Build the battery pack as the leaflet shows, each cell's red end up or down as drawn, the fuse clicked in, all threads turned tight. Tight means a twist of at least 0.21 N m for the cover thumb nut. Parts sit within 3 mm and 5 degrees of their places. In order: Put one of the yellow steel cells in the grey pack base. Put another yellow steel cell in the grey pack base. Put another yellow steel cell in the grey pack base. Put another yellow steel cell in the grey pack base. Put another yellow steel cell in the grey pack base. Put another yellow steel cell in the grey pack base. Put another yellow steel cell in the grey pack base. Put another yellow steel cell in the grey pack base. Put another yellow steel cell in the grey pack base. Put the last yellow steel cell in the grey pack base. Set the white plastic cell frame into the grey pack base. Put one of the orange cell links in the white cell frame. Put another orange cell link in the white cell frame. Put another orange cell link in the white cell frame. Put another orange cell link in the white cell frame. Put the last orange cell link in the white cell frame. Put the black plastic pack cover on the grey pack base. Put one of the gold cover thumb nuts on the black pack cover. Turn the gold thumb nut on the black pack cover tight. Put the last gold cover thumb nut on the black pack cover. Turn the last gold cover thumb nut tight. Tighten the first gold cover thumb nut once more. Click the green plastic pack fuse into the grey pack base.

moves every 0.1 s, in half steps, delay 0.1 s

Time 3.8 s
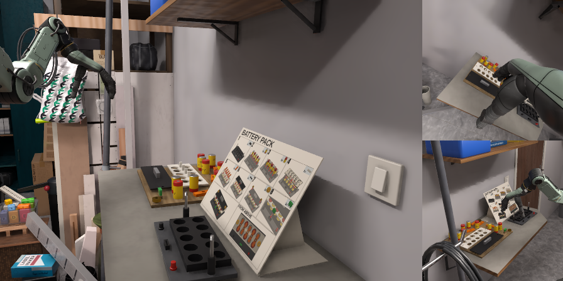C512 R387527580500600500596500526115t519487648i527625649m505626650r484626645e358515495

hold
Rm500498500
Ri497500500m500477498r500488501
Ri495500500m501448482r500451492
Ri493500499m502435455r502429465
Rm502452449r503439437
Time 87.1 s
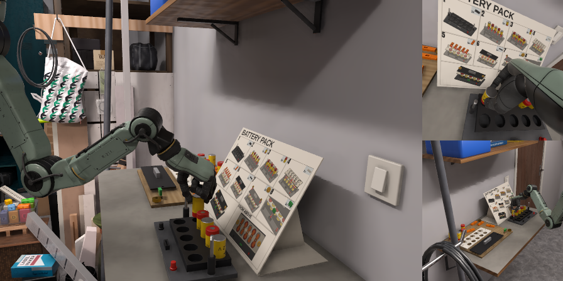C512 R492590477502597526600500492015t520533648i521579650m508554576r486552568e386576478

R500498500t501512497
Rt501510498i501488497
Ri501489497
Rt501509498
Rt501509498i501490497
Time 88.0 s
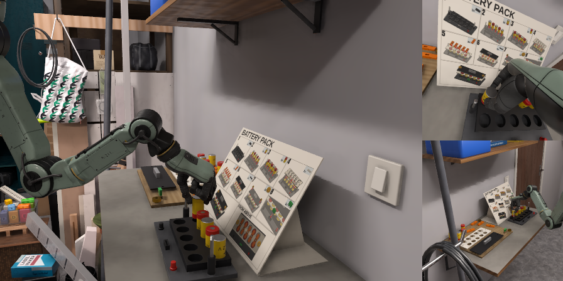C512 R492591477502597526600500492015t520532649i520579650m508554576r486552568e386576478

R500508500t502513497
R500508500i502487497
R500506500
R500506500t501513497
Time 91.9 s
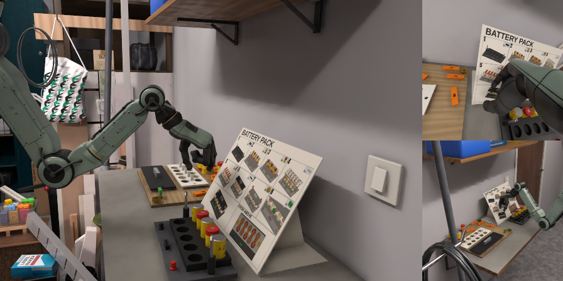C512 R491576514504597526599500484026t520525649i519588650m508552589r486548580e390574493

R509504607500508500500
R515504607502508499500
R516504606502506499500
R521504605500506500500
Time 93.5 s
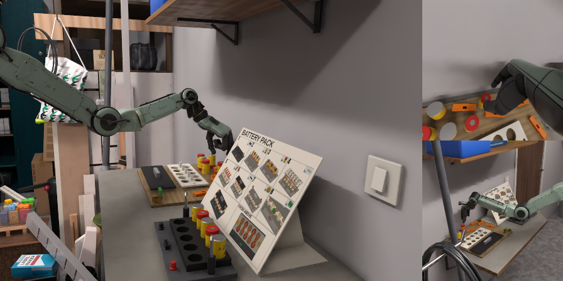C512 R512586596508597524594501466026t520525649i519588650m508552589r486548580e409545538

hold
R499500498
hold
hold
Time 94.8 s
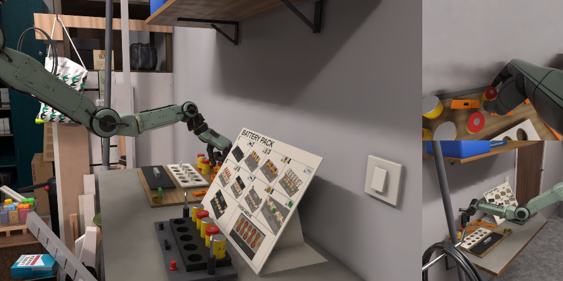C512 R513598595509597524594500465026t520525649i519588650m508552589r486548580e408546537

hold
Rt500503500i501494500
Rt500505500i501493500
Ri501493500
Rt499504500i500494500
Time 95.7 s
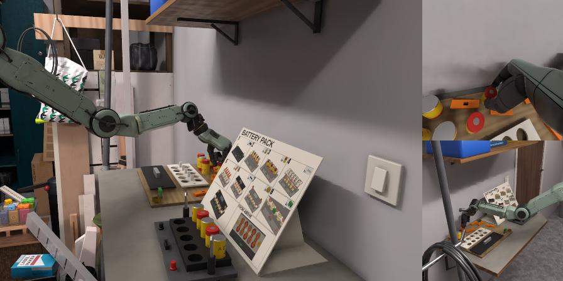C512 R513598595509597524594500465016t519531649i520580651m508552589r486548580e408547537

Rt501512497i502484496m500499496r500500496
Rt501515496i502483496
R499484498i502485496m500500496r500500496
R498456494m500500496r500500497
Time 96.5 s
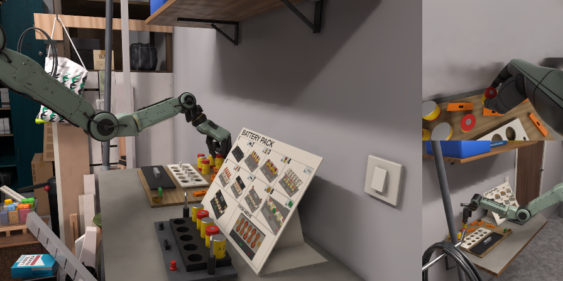C512 R511586590510596524593500462015t520531649i521577650m508552582r486549573e407550534

R472482398498516501500t501509498i501491498m500500497r500501497
R470488396498516501500t501508498i501492498m500501497r500501497
R470490396498518501500t501507498i501493498r500501498
R472492395498518501500t501506499i501494499m500501499r500501499
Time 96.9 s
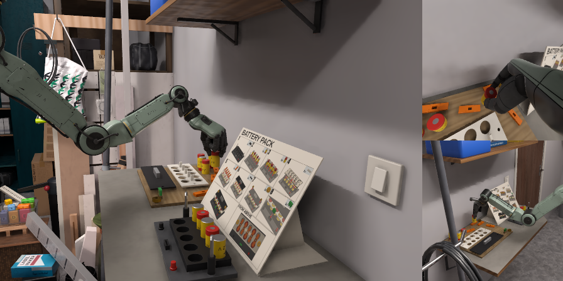C512 R505580569514596523588499452015t520531649i520577650m509552577r486550569e401560525

R474492394498518501500i501495499m500501501r500501501
R475490393500518503500t501509498i501493498
R475490393500518503500t500508499m500501500r500501500
R477490392498518501500t501506499i501493498r500500499
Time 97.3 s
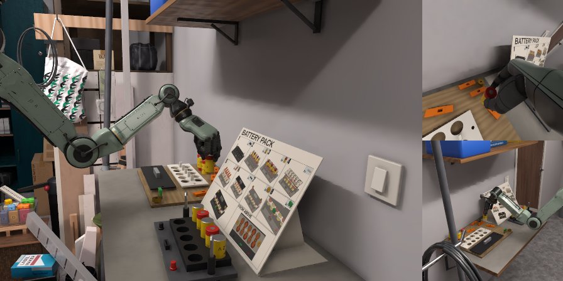C512 R499578546516596522580500440016t520531649i521578651m509554577r486551569e396567515

R478490393498518501500t500508498i501492498
R481490393498518501500t501509498
R482492392498518501500i501492498
R484492391498518501500t501509498i501491498
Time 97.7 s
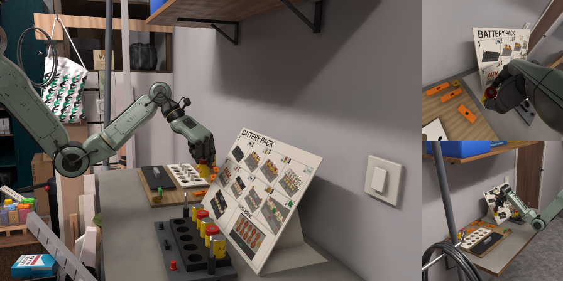C512 R494576523519596519572500430016t520531648i520578650m509554576r486551568e393571506

R486490390498520501500t501510498m500500499
R487488391498520501500
R488490393498518501500
R492490392498518501500t501508498
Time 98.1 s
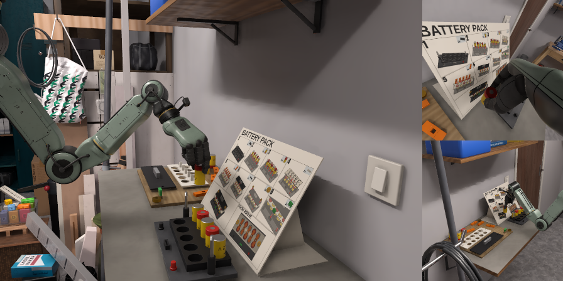C512 R491574499521596517561500421016t520531648i520578650m509554576r486551568e391573498

R495490392498518501500
R498488393497518500500
R498490393497518500500
R501490393500518500500
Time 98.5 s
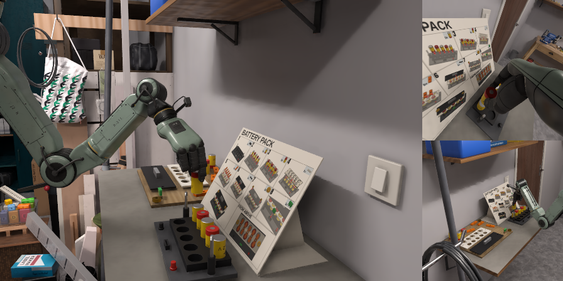C512 R490572475522597513550500414016t520531648i520578650m509554576r486551568e393573490

R501490393500518500500t501509498
R501488393497518500500
R502492395497518500500
R502498398499518498500
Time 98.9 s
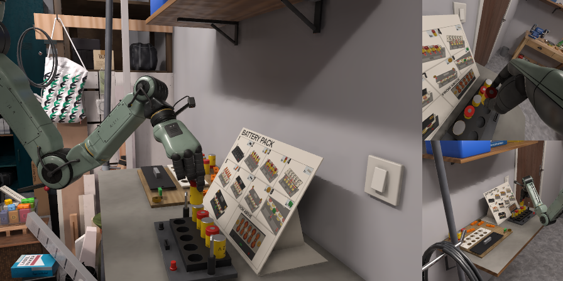C512 R490570451524597510538500408016t520531648i520578650m509554576r486551568e396571481

R500514409499516498500
R499538427498512501500
R502556453497508500500
R500566477499504498500
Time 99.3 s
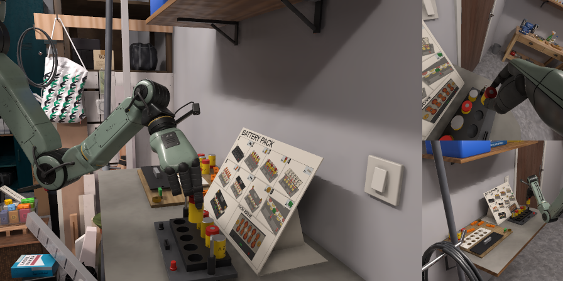C512 R491574431524597508528501404016t520531648i520578650m509554576r486551568e397569474

R499566496
R498560501
R498544501
R500520500
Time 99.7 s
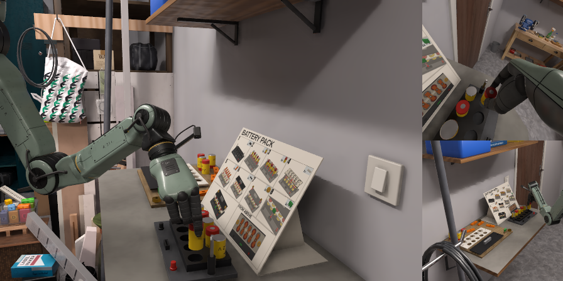C512 R491588427525597507526500403016t520531648i520578650m509554576r486551568e391573474

hold
hold
hold
hold
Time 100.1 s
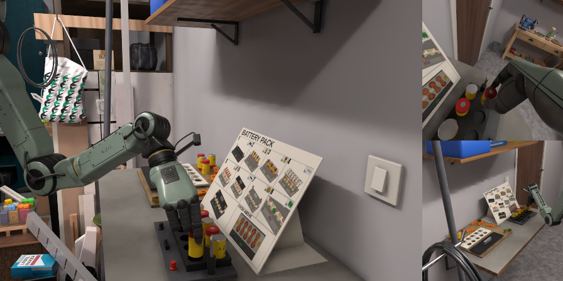C512 R491590427525597507526500403016t520531648i520578650m509554576r486551568e390573475

R498504501499500498500
R497508500
R497508500
R499506498
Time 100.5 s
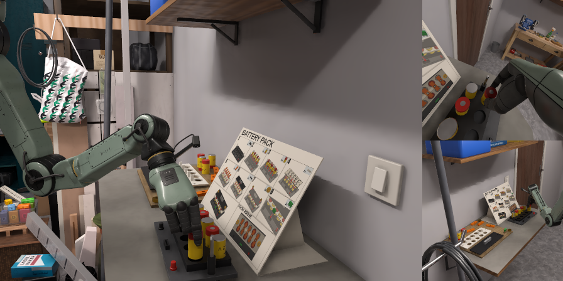C512 R491592427526596506526499403016t520531648i520578650m509554576r486551568e389574475

R500506500
R500506500
R498510501
R497514500
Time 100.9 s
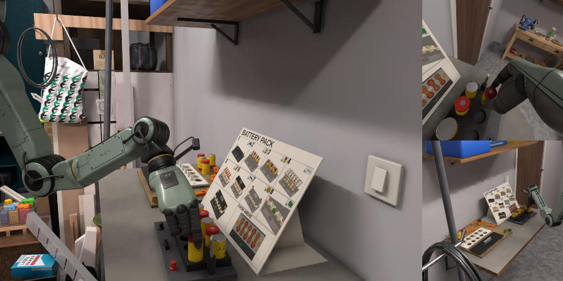C512 R491593427526596506526499403016t520531648i520578650m509554576r486551568e389574475

R500516500
R500516500
R498510501
hold
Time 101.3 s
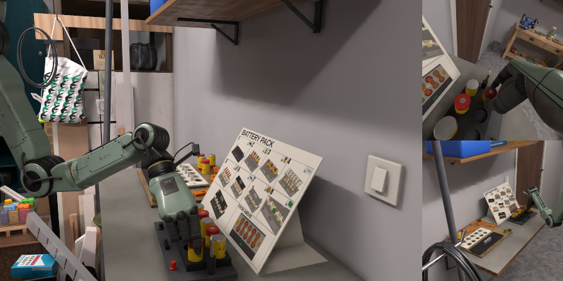C512 R491597427526596506526499403016t520531648i520578650m509554576r486551568e387575475

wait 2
R500500500t500505499i501495499
Rt500501500i500500501
Rt500499500i500501500
hold
Rt500499500i500501499
Rt500499500
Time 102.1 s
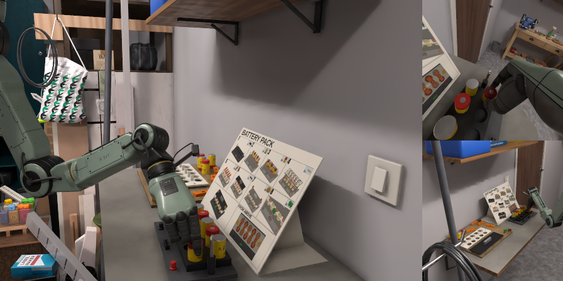C512 R490597427526596506526499403018t520530648i520580651m509554576r486551568e387575476

R500500500t500495500i499505500m500500501r500500501
Rt500493500i499508500m500499506r500498505
Rt500494500m500499507r500499506
Rt500498500i500503499m499500507r500499506
Rt500501500m499500507r500499506
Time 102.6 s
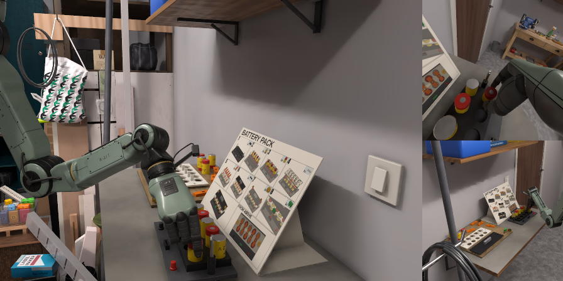C512 R490597427526596506526499403027t520524648i519587650m509553580r486550572e387575476

Rt500502500m499500506r500499505
R500484500m500500503r500499504
R500456500m500500502
R501432507m500500502
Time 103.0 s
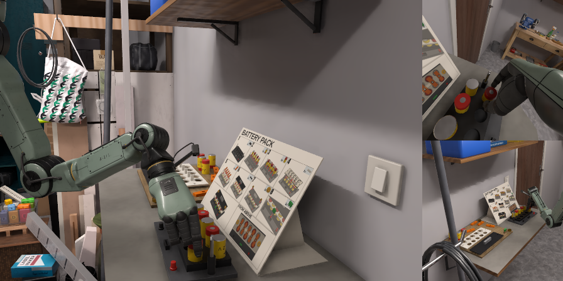C512 R491596427526596506526499403027t520525648i520587650m508553587r486549578e388575475

R499422518498496501500r500500501
R501426540498492501500
R501440567498486504500m500500501
R502462587498482504500
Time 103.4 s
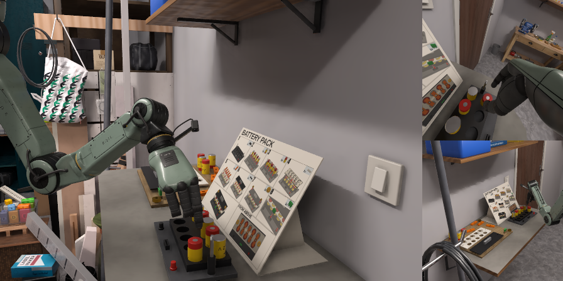C512 R490580432526596506529498404026t520525648i520587650m508553589r486549580e392572476

R502484600498480504500
R501500606498478504500
R502502607497476502500
R502504607497478502500
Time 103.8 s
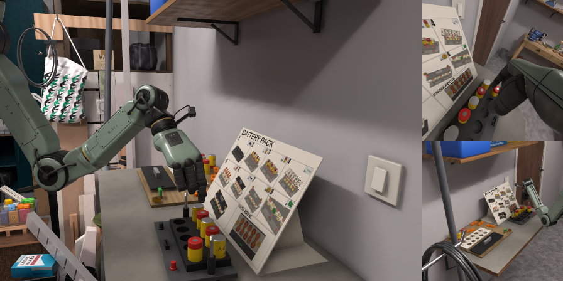C512 R491575453522597507542497409026t520525648i520587650m508552589r486549580e393573483

R502504604498478504500
R502504604498478504500
R501502606497478502500
R501502606497478502500
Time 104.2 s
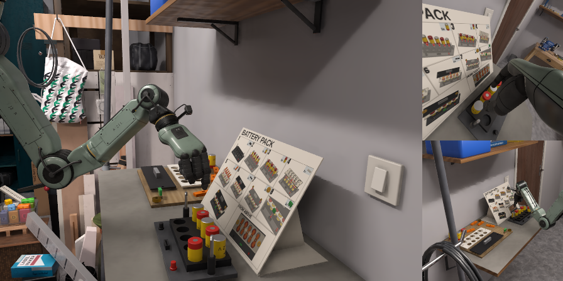C512 R491576476519598508557496418026t520525648i520587650m508552589r486549580e391574491

R501504606497476502500
R502504607497476502500
R501502606497478502500
R501502606496478501500
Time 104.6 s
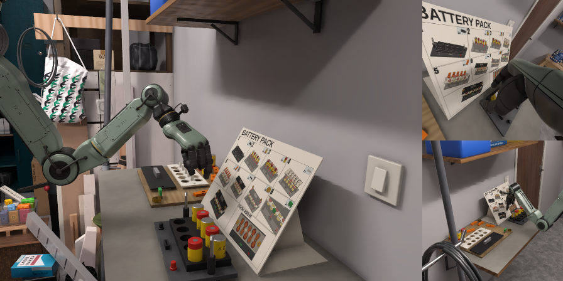C512 R491577499516599507570494429026t520525648i520587650m508552589r486549580e390574499

R501502606497478500500
R501504606498478501500
R501504606496478501500
R504502606496478501500
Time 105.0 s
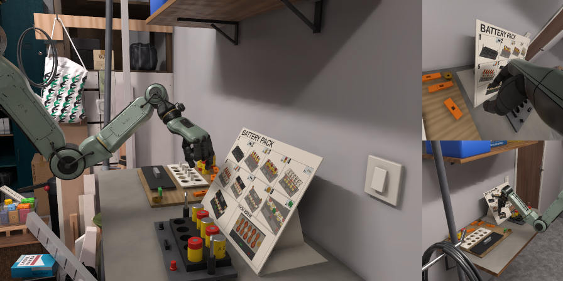C512 R491578523514599506581492442026t520525648i520587650m508552589r486549580e390572507

R502502607497478500500
R501502606497478500500
R500502604497478500500
R500502604497478500500
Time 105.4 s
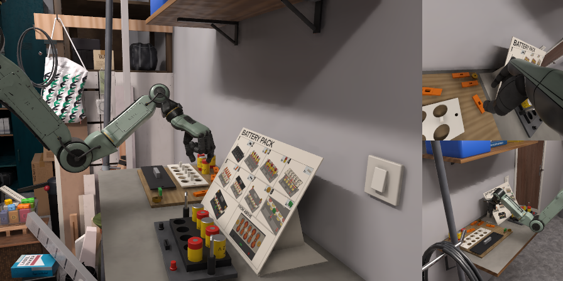C512 R492578547512599504590491457026t520525648i520587650m508552589r486549580e392569517

R501502606497478500500
R501504606497478500500
R501502606496478498500
R501502606498478497500
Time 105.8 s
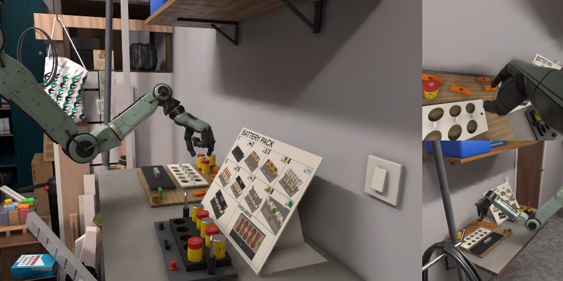C512 R492579570511599503596490472026t520525648i520587650m508552589r486549580e393564526

R501502606498478497500
R501502606498478497500
R501502606498478497500
R501506603499480498500
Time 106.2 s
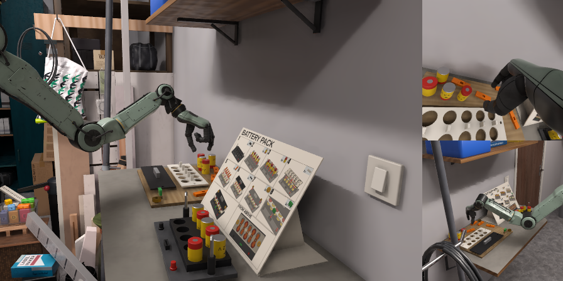C512 R492580593513599501599488489026t520525648i520587650m508552589r486549580e395557537

R502510600499480498500
R501522580499482498500
R501540544500490497500
R499540516
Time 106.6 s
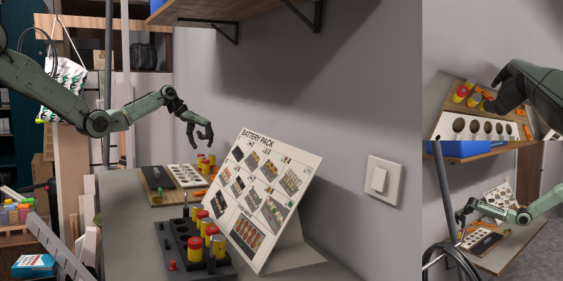C512 R492583615513599500599487504026t520525648i520587650m508552589r486549580e397548547

R501520502
hold
hold
hold
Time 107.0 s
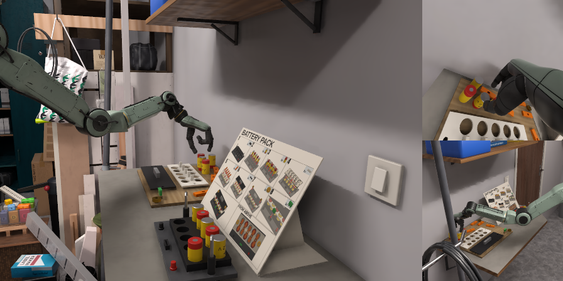C512 R492588617514599501599486505026t520525648i520587650m508552589r486549580e397548547

R500502500
hold
hold
hold
R500520500500498500500
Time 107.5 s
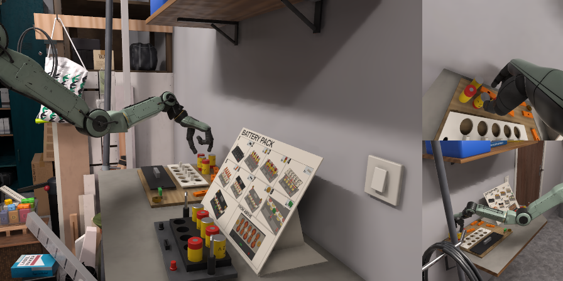C512 R492588617514599501599486505026t520525648i520587650m508552589r486549580e397548547

R500540500
R502546499
R502538499
R500526500
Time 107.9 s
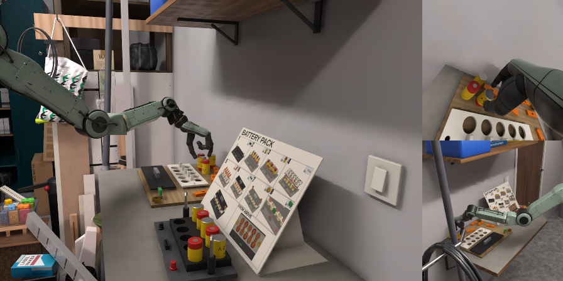C512 R492595617514599501599486506026t520525648i520587650m508552589r486549580e397549547

R498514501
R498504501500500500500
R500500500
hold
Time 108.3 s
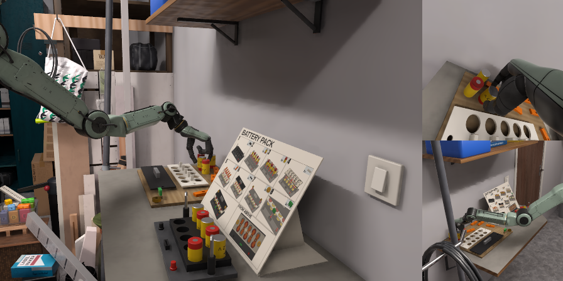C512 R492599617514599501599486506026t520525648i520587650m508552589r486549580e396550546

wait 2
Rt500503500i500498500
Rt500506500i500495500
Rt500509500i501492500
Rt500504500i500495500
Rt500503500i500497500
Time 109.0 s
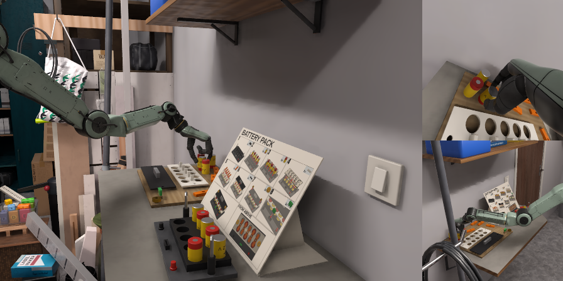C512 R492599617514599501599486506019t520530648i520583650m508552589r486549580e396549546

Rt500499500i500501500
Rt500511498i501490498m500500498r500500498
Rt502522494i503479494m500500496r500500496
Rt503530490i505471490
Rt503527491i504474491m500500496r500500496
R500484500m500500496r500500497
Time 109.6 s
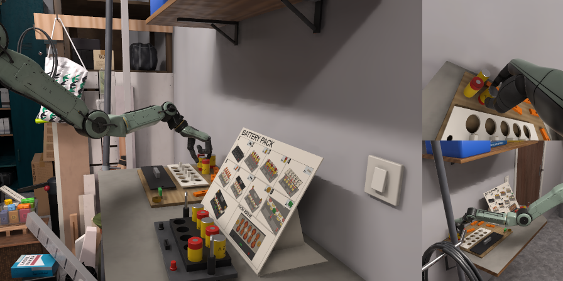C512 R492599617514599501599486506013t520534648i521579649m508553586r486549576e396549546

R500456500t502524492i503476492m500500496r500500497
R498432494t502522493i504478493m500500496r500501497
R491418482500502500500t502521494i503480494m500500496r500501497
R482424463500504500500t502519495i503481495r500501497
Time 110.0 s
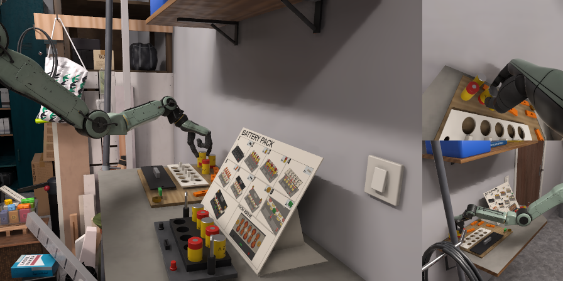C512 R492590616514599501599486506013t520534648i521579649m508553581r486549573e396549546

R473440442498504501500i502482495m500500497r500501497
R465464426498506501500t502517495i503483495m500501497r500501497
R458484413498508501500i502484496
R455498406498508501500t501516496i502485496r500501498
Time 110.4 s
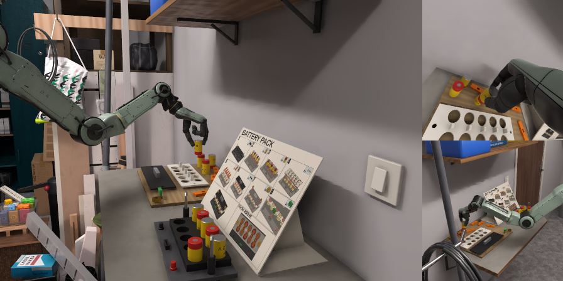C512 R487577605515599501599485503014t520534648i520579650m508553577r486551569e393556541

R454504404498508501500t501515496
R455506403498510501500
R455506403497510502500i502485496
R457506402497508502500
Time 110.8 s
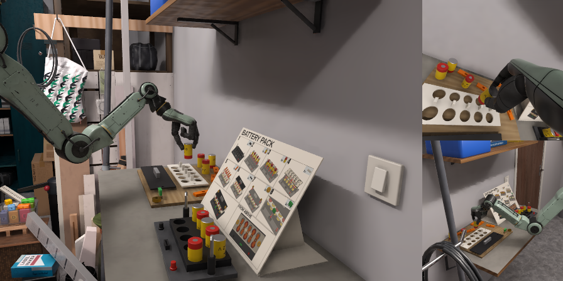C512 R477577584515599501599485496014t520534648i520580650m508554576r486551567e385568529

R460506399498508501500
R464506399498510501500
R469506398497510502500
R472506398497510502500
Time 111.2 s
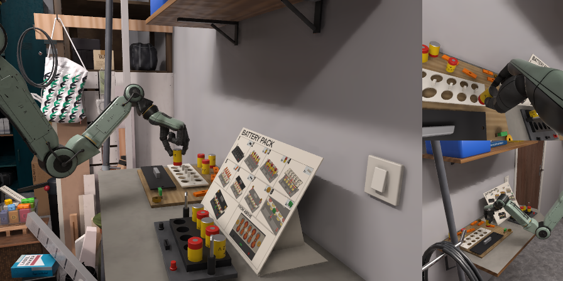C512 R468578562515599500598485490014t520534648i520580650m508554576r486552567e376576516

R475506396498510501500
R479504395498510501500t501514496i502486496
R486504394498510501500
R492506395498508501500
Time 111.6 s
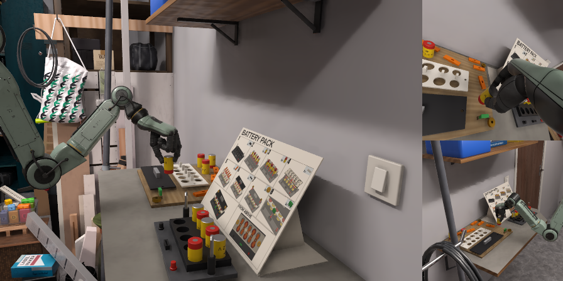C512 R463579540514599498598486483014t520534648i520580650m508554576r486552567e368581505

R496506394498510501500t501516496i502485496
R499504394498510501500t502517496i503484496
R508504395497510500500t502518495
R513504396497510500500
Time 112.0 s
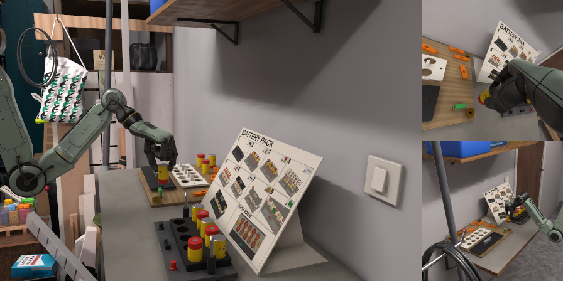C512 R461580516513599498596486477014t520533648i520579649m508554576r486552567e363583497

R519504397499508498500t502517496i502484496
R526504399499508498500
R531502400498510501500t501515496i501485496
R537502401498510501500t501514496i501486496
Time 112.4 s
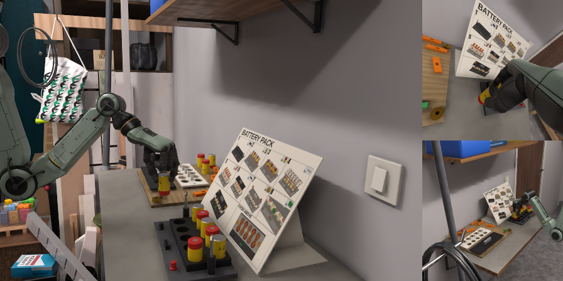C512 R466581494513599496595486471014t520533649i521579650m508554576r486552567e362584491

R539502404499508498500t501513497i501487497
R541502405499508498500t501512497i502488497
R542502404499510498500
R541502403499510498500i502489497
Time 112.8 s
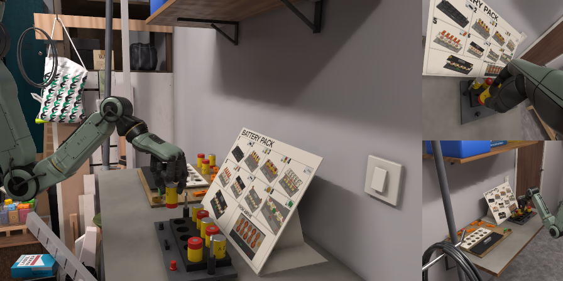C512 R474582472513599496593487465014t520533649i520580650m508554576r486552567e370582487

R541502403499508498500t501512497
R541506405497508500500
R540510408497508500500
R532520427499508498500t501513497i501488497
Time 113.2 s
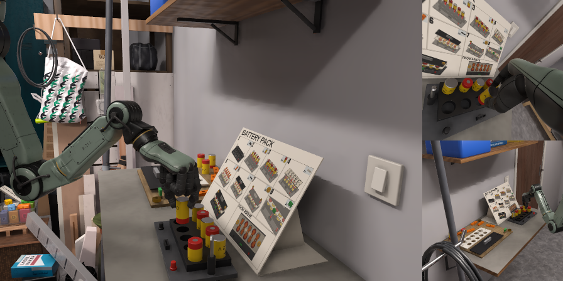C512 R483583450512599495590487459014t520533649i521580650m508554576r486552567e378579480

R520538457
R508540484
R502522499i502488497
hold
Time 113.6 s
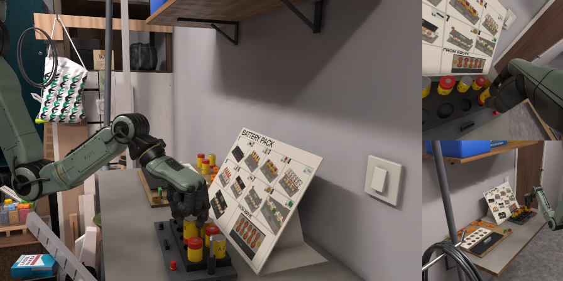C512 R488590439512599495589487456014t520533649i520579650m508554576r486552567e380578476

hold
hold
hold
R500504500
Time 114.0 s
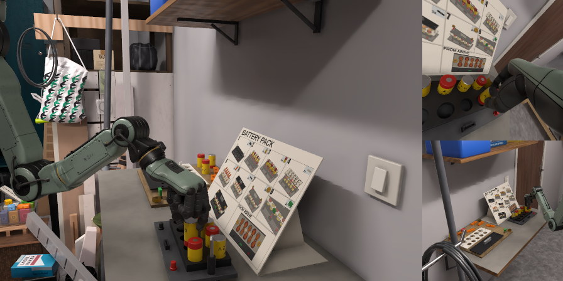C512 R488591439512599494589486456014t520533649i521579650m508554576r486552567e380578477

R500508500501502502500
R500508500
R500506500501500502500
R498506501
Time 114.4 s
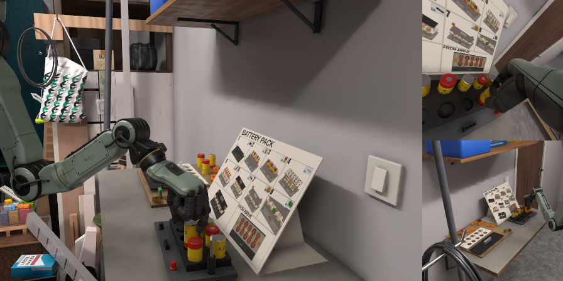C512 R488592439512599494588487455014t520533649i521579650m508554576r486552567e380578477

R498506501
R500510500
R500514500
R498516501
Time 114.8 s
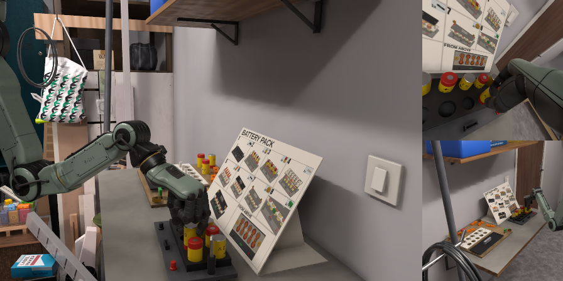C512 R488594439511599495589488455014t520533649i521579650m508554576r486552567e379578477

R498516501
R500510500
hold
hold
